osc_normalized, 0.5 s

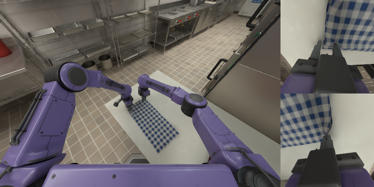R 585 -32 32, -4 -3 -100, 81 59 -5, 2. L 506 95 15, -6 -3 -100, -85 -53 7, 40. Base. Head 0 52. Camera 126 0 689, 62 0 -79, 0 -100 0

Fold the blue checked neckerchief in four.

[0.000, 0.000, 0.000, 0.000, 0.000, 0.000, 0.92, -0.005, 0.000, -0.029, 0.000, 0.000, 0.000, 0.15, 0.000, 0.000, 0.000, 0.000, 0.000]
